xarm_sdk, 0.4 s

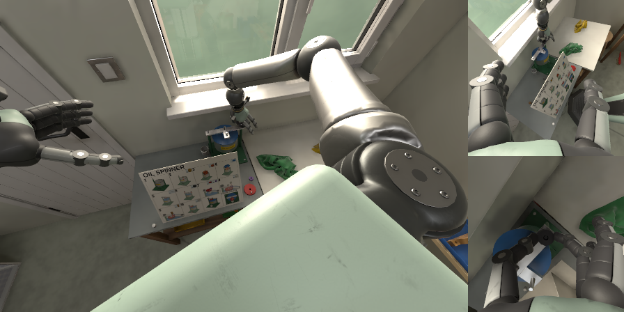R 614 -409 216, 13 -26 -96, -89 -46 0, 21, tips 0 -21 144, 23 79 144, 0 19 146, -23 79 144. L 457 87 585, 23 -78 -59, -97 -15 -18, 126, tips 0 76 145, 23 -74 147, 0 -74 147, -23 -74 147. Base. Camera 114 -38 839, 46 -30 -84, -54 -84 0
right.set_servo_cartesian([613.8, -408.9, 215.7, 179.7, -17.1, -62.5])
right.set_gripper_position(145)
right.move_thumb(0.0, -20.6, 144.4)
right.move_index(23.0, 79.4, 144.3)
right.move_middle(0.0, 18.6, 146.5)
right.move_ring(-23.0, 78.8, 144.2)
left.set_servo_cartesian([456.7, 86.6, 585.4, -163.2, -52.3, -94.8])
left.set_gripper_position(850)
left.move_thumb(0.0, 75.7, 144.9)
left.move_index(23.0, -74.1, 146.5)
left.move_middle(0.0, -74.1, 146.5)
left.move_ring(-23.0, -74.1, 146.5)
base.move(0.0, 0.0, 0.0)

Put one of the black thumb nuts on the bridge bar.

right.set_servo_cartesian([615.0, -408.7, 215.7, 177.5, -18.8, -72.7])
right.set_gripper_position(34)
right.move_thumb(0.0, -5.0, 138.3)
right.move_index(23.0, 78.9, 144.3)
right.move_middle(0.0, -8.2, 134.4)
right.move_ring(-23.0, 79.0, 144.0)
left.set_servo_cartesian([456.8, 86.4, 585.5, -163.1, -52.3, -94.8])
base.move(0.1, 0.1, 0.0)
